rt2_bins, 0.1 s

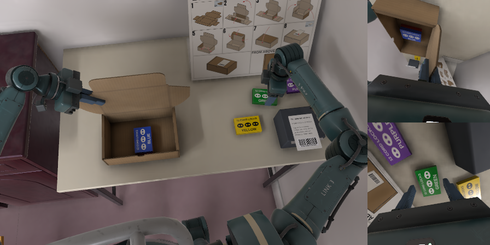R 491 -503 822, 1 1 -100, -92 39 0, 70. L 561 29 950, -13 -69 -71, 98 -19 0, 3. Base. Camera 116 -96 1709, 37 -10 -92, -30 -95 -1

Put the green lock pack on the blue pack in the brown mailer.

0 128 128 122 128 128 128 98 128 128 128 128 128 128 255 128 128 128
